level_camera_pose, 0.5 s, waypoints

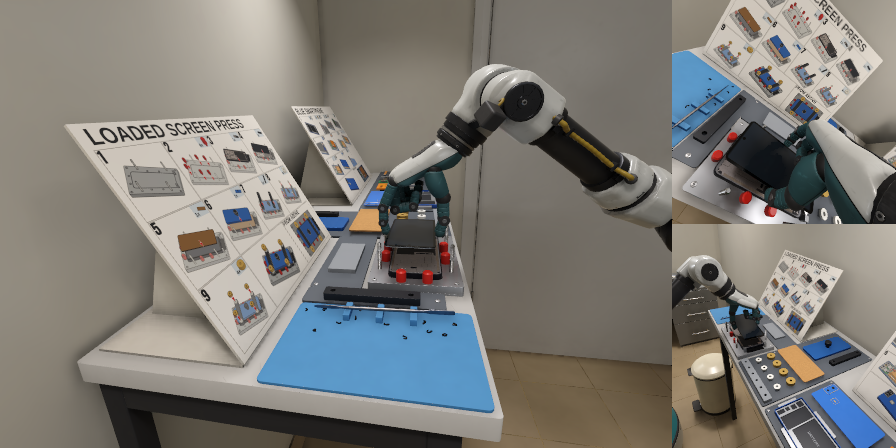R 111 182 523, -2 100 0, -97 -2 24, 45, tips 15 6 124, 15 88 125, 6 44 67, -10 41 61, -21 40 55. Base. Camera 240, -2 31 95, 100 6 0
R528545381498600500403498524045t500500500i500500500m500500500r500500500l500500500 B500500500

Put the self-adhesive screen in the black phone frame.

R529550381498600500403499524030t500506500i500495500
